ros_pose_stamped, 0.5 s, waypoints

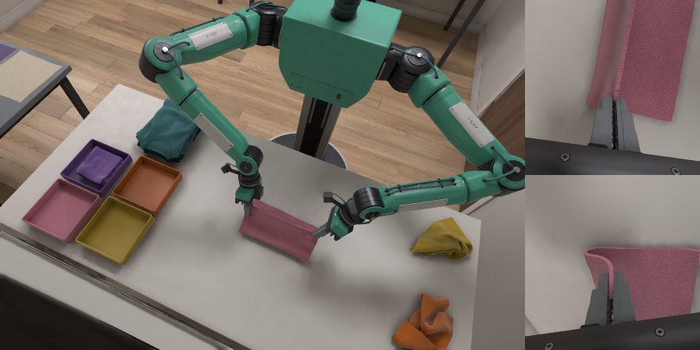R 591 -62 65, 39 16 -91, -92 0 -39, 3. L 581 176 98, 36 -43 -83, -92 -1 -39, 3. Base. Camera 976 118 1049, -47 -17 -86, -41 91 4
right_pose: {position: {x: 0.5914, y: -0.0619, z: 0.0651}, orientation: {x: -0.702, y: 0.680, z: -0.085, w: 0.196}}
right_gripper: {position: 0.0031}
left_pose: {position: {x: 0.5811, y: 0.1761, z: 0.0975}, orientation: {x: 0.646, y: -0.705, z: 0.293, w: 0.015}}
left_gripper: {position: 0.0026}
base: {forward: 0.0000, left: 0.0000, turn_left: 0.000}

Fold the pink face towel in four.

right_pose: {position: {x: 0.5626, y: -0.0623, z: 0.0392}, orientation: {x: -0.691, y: 0.659, z: -0.148, w: 0.257}}
right_gripper: {position: 0.0035}
left_pose: {position: {x: 0.5492, y: 0.1780, z: 0.0707}, orientation: {x: 0.621, y: -0.703, z: 0.342, w: -0.053}}
left_gripper: {position: 0.0033}
